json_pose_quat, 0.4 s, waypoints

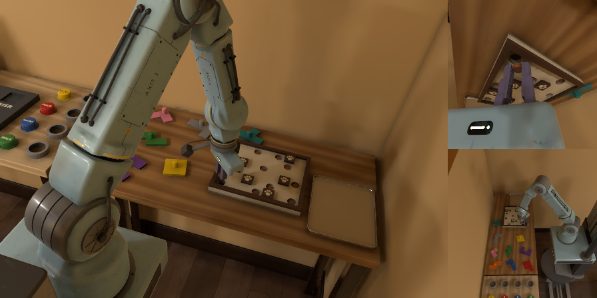R 437 -151 54, 1 1 -100, 72 70 2, 15. Base. Camera -249 -307 726, 74 16 -65, 28 -96 7
{"arm": {"position": [0.437, -0.151, 0.054], "rotation": [0.002, 0.390, 0.921, 0.007], "gripper": 0.015}, "base": [0.000, 0.000, 0.000]}

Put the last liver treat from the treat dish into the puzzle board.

{"arm": {"position": [0.433, -0.153, 0.043], "gripper": 0.011}}
